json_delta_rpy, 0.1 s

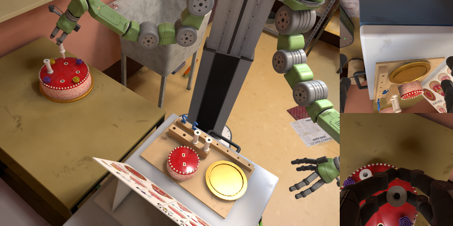R 272 -789 232, 12 -59 -80, -98 -18 -1, 0, tips 18 -5 146, 18 8 146, -18 16 146, -18 -16 147. L 577 344 115, 10 -58 -81, 95 -19 25, 126, tips 19 74 146, 18 -74 146, -18 -74 146, -18 74 146. Base. Camera 1152 -86 990, -63 -9 -77, -26 96 10

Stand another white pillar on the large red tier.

{"right": {"position": {"x": -0.2, "y": -0.4, "z": -3.7}}}
